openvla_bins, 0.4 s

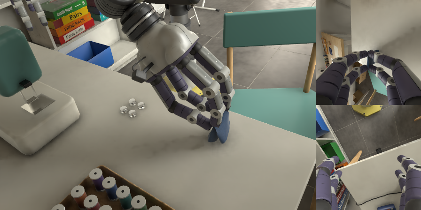R -543 -382 1168, 13 76 64, 53 49 -69, 202, tips 29 -117 235, 29 116 235, -29 116 235, -29 -116 235. L 129 16 640, 64 74 19, -57 30 76, 0, tips 30 11 235, 29 -14 235, -29 -14 235, -29 12 235. Camera 516, -13 -76 -64

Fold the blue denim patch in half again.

128 128 128 128 128 128 255 128 128 128 128 128 128 128 128 128 128 128 128 127 129 129 128 128 128 0 128 128 128 128 128 128 128 128 128 128 128 128
